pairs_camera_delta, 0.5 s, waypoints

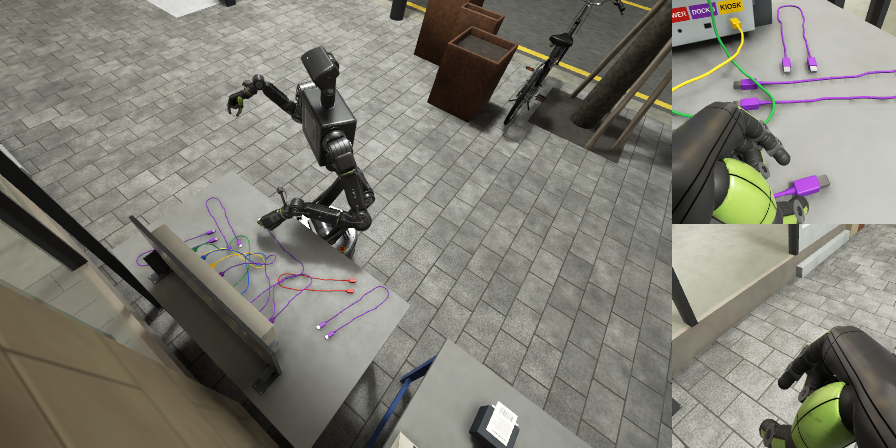R -574 -624 1744, -28 91 32, -93 -34 14, 18, tips 15 24 124, 15 70 125, 6 43 74, -10 40 66, -21 39 59. L -348 -22 1511, -45 7 89, 75 -51 42, 18, tips 15 -23 124, 15 -70 125, 6 -43 74, -10 -41 66, -21 -39 60. Base. Camera 1310, 8 -56 -82

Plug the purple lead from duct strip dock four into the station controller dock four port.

R: position x=+0 y=+0 z=+0 thumb thumb_x=+0 thumb_y=+0 thumb_z=+0 index index_x=+0 index_y=+0 index_z=+0 middle middle_x=+0 middle_y=+0 middle_z=+0 ring ring_x=+0 ring_y=+0 ring_z=+0 little little_x=+0 little_y=+0 little_z=+0 | L: position x=-1 y=+2 z=+2 rotation rx=+0.0 ry=+0.1 rz=+0.3 grip=+1 thumb thumb_x=+0 thumb_y=+0 thumb_z=+0 index index_x=+0 index_y=+0 index_z=+0 middle middle_x=+0 middle_y=+0 middle_z=+0 ring ring_x=+0 ring_y=+0 ring_z=+0 little little_x=+0 little_y=+0 little_z=+0 | base forward=+0 left=+0 turn_left=+0.0
